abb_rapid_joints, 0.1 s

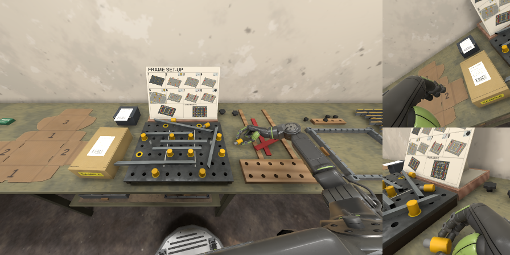R joints 18 51 -9 71 109 -68 -25, 482 -351 859, -11 70 -71, 95 28 12, 18, tips 14 31 124, 23 64 125, 6 64 124, -10 42 56, -22 41 51. L joints 74 108 -34 120 104 -86 20, 302 430 1179, 0 0 -100, -100 0 0, 96, tips 15 12 123, 21 -106 124, 4 -106 125, -13 -107 122, -28 -104 102. Torso joints 419. Base. Head -10 45. Camera 101 -14 1391, 70 -12 -71, -18 -98 0
T_ROB_R: MoveAbsJ [18.1,50.9,-9.0,71.0,109.4,-68.4,-24.8], vmax, fine, tool0;
T_ROB_R: g_MoveTo 18.4;
T_ROB_R: Set_thumb [14.2,30.6,124.0];
T_ROB_R: Set_index [23.3,63.5,125.0];
T_ROB_R: Set_middle [6.0,64.3,124.4];
T_ROB_R: Set_ring [-9.7,41.7,56.5];
T_ROB_R: Set_little [-21.6,41.2,51.1];
T_ROB_L: MoveAbsJ [73.6,107.7,-34.3,120.4,104.0,-86.0,19.5], vmax, fine, tool0;
T_ROB_L: g_MoveTo 96.0;
T_ROB_L: Set_thumb [15.1,12.0,123.1];
T_ROB_L: Set_index [21.1,-105.7,124.2];
T_ROB_L: Set_middle [4.0,-106.2,125.3];
T_ROB_L: Set_ring [-12.5,-106.9,121.5];
T_ROB_L: Set_little [-28.1,-104.4,102.2];
Set_torso [419.1];
Set_base [0.0,0.0,0.0];
Set_head [-10.1,44.9];

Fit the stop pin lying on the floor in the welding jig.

T_ROB_R: MoveAbsJ [18.2,53.1,-8.1,74.8,109.7,-68.7,-20.6], vmax, fine, tool0;
T_ROB_R: g_MoveTo 3.6;
T_ROB_R: Set_thumb [16.7,46.3,119.0];
T_ROB_R: Set_index [22.1,54.9,122.2];
T_ROB_R: Set_middle [5.9,57.5,121.6];
T_ROB_R: Set_ring [-9.8,42.2,56.0];
T_ROB_R: Set_little [-21.2,41.0,51.2];
Set_base [-0.1,0.1,0.0];
Set_head [-10.0,44.9];
